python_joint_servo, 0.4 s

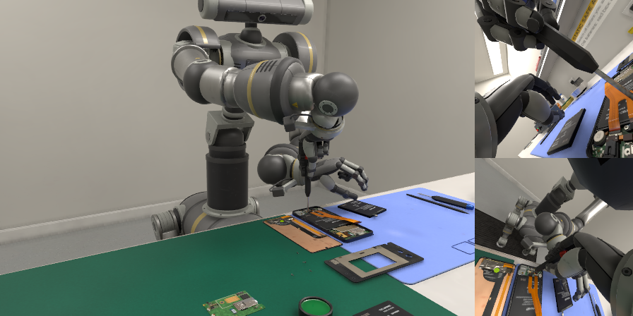R joints 105 21 -79 48 114 -114 -126, 674 -138 97, -8 10 -99, -92 38 11, 1, tips 13 33 103, 22 48 106, 5 46 105, -8 36 47, -19 35 43. L joints 54 -11 -52 72 -76 -88 75, 705 -28 49, 63 53 -57, -52 -25 -82, 19, tips 13 -24 104, 20 -55 105, 6 -55 105, -8 -34 56, -18 -32 50. Torso joints 161. Camera 1250 -619 298, -86 46 -23, 48 88 0
right.servo_j([1.824, 0.370, -1.378, 0.837, 1.992, -1.984, -2.191])
right.gripper.move(0.001)
right.move_thumb(0.013, 0.033, 0.103)
right.move_index(0.022, 0.048, 0.106)
right.move_middle(0.005, 0.046, 0.105)
right.move_ring(-0.008, 0.036, 0.047)
right.move_little(-0.019, 0.035, 0.043)
left.servo_j([0.940, -0.195, -0.910, 1.254, -1.330, -1.541, 1.316])
left.gripper.move(0.019)
left.move_thumb(0.013, -0.024, 0.104)
left.move_index(0.020, -0.055, 0.105)
left.move_middle(0.006, -0.055, 0.105)
left.move_ring(-0.008, -0.034, 0.056)
left.move_little(-0.018, -0.032, 0.050)
torso.move(0.161)

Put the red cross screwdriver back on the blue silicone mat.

right.servo_j([1.831, 0.339, -1.408, 0.764, 2.022, -2.008, -2.222])
right.gripper.move(0.000)
right.move_thumb(0.014, 0.044, 0.099)
right.move_index(0.019, 0.039, 0.103)
right.move_middle(0.005, 0.040, 0.103)
right.move_little(-0.018, 0.035, 0.043)
left.servo_j([0.937, -0.196, -0.910, 1.246, -1.329, -1.540, 1.323])
left.move_thumb(0.013, -0.023, 0.104)
left.move_index(0.021, -0.055, 0.105)
left.move_ring(-0.008, -0.034, 0.055)
torso.move(0.163)
